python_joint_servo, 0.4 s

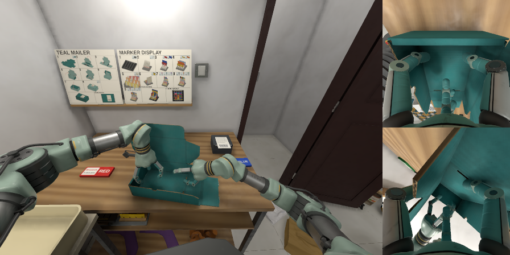R joints 41 40 -49 112 -137 57 61, 545 -68 51, 49 69 -54, -87 46 -19, 74, tips 0 -44 146, 39 22 147, -39 23 146. L joints 90 21 -95 81 -120 102 38, 554 86 62, -1 -2 -100, 99 16 -2, 73, tips 0 44 146, 39 -22 147, -38 -22 146. Torso joints 282. Base. Head -12 30. Camera 112 -20 562, 84 -18 -51, -21 -98 0
right.servo_j([0.716, 0.698, -0.853, 1.959, -2.383, 0.995, 1.066])
right.gripper.move(0.074)
right.move_thumb(0.000, -0.044, 0.146)
right.move_index(0.039, 0.022, 0.147)
right.move_middle(-0.039, 0.023, 0.146)
left.servo_j([1.565, 0.362, -1.650, 1.421, -2.100, 1.784, 0.666])
left.gripper.move(0.073)
left.move_thumb(0.000, 0.044, 0.146)
left.move_index(0.039, -0.022, 0.147)
left.move_middle(-0.038, -0.022, 0.146)
torso.move(0.282)
base.move(0.000, 0.000, 0.000)
head.move(-0.211, 0.528)

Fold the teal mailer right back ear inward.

right.servo_j([0.718, 0.764, -0.802, 1.958, -2.335, 1.084, 1.154])
right.gripper.move(0.069)
right.move_thumb(0.000, -0.036, 0.138)
right.move_index(0.040, 0.023, 0.146)
right.move_middle(-0.030, 0.018, 0.136)
left.servo_j([1.472, 0.355, -1.663, 1.401, -2.141, 1.700, 0.700])
left.gripper.move(0.072)
left.move_middle(-0.038, -0.023, 0.147)
